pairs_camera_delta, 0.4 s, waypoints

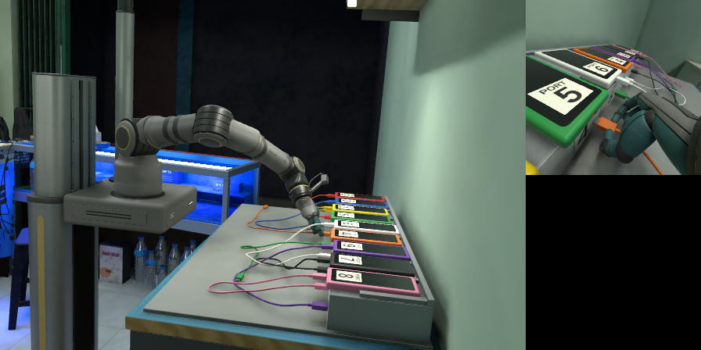R 162 164 1301, 44 89 7, -14 15 -98, 5, tips 14 26 90, 15 50 92, 6 38 53. Base. Camera 1250, 6 -98 -17

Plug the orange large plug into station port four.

position x=+9 y=-1 z=-1 rotation rx=+2.4 ry=+6.7 rz=+0.4 grip=-5 thumb thumb_x=+4 thumb_y=+22 thumb_z=-13 index index_x=+5 index_y=-21 index_z=-15 middle middle_x=+0 middle_y=+0 middle_z=+1 | base forward=+0 left=+0 turn_left=+0.0
